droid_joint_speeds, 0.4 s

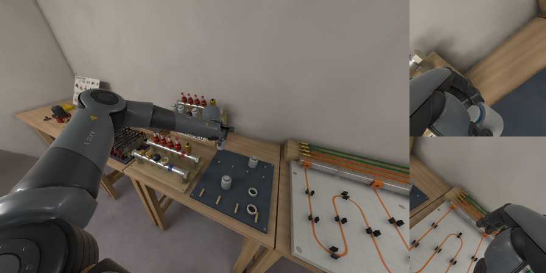R joints 75 138 -42 133 121 -69 27, 402 -365 403, -1 0 -100, 100 0 -1, 96, tips 17 -13 122, 29 106 123, 6 107 125, -18 107 121. L joints 94 59 -106 94 66 -42 67, 707 168 125, 0 0 -100, -100 7 0, 36, tips 17 -20 123, 26 -73 125, 6 -73 124, -13 -41 58. Torso joints 663. Base. Head 22 36. Camera 132 32 574, 75 30 -58, 37 -93 0

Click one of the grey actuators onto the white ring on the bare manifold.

[0.00, 0.00, 0.00, 0.00, 0.00, 0.00, 0.00, 0.00, 0.000, 0.000, 0.000, 0.000, 0.000, 0.000, 0.000, 0.000, 0.000, 0.000, 0.000, 0.000, 0.21, 0.74, 0.03, 0.66, 0.14, -0.16, -0.23, 0.78, 0.000, 0.000, 0.000, 0.000, 0.000, 0.000, 0.000, 0.000, 0.000, 0.000, 0.000, 0.000, 0.000, 0.000, 0.000, 0.000, 0.00, 0.00]
